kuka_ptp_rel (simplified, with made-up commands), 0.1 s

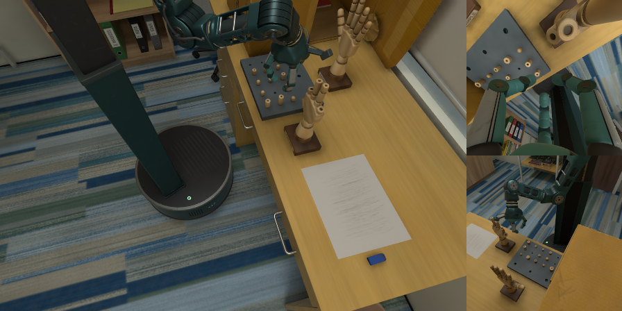R joints 67 17 103 39 -102 125, 300 -339 944, 1 2 -100, -100 -5 -1, 33, tips 0 -25 152, 21 12 153, -21 12 152. Torso joints 753. Base. Camera -136 -719 1512, 26 41 -87, 81 -59 -3

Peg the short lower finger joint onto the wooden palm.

PTP_REL {A1 -0.97, A2 -2.69, A3 -0.80, A4 -0.61, A5 2.92, A6 -2.50}
